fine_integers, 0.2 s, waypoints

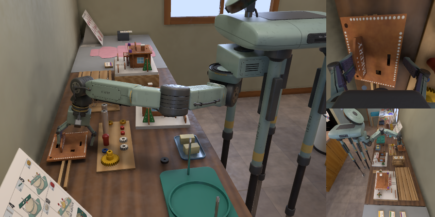R 838 -14 34, 23 -1 -97, -97 7 -23, 111. Base. Camera 739 1021 678, -22 -87 -45, -97 24 1
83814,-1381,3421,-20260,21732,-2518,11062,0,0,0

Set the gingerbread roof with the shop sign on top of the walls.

83745,-1311,3514,-20278,21747,-2564,8875,-1,34,0
